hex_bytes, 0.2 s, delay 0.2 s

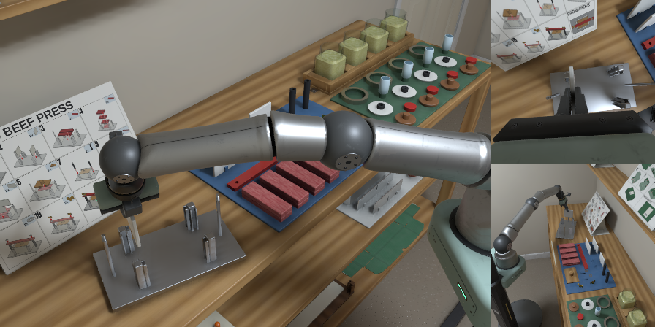R -242 706 721, -17 90 40, 91 -1 41, 7. Base. Camera 892, -1 63 78, 100 1 0

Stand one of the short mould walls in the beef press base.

7F87F8807800800800FFF800800800
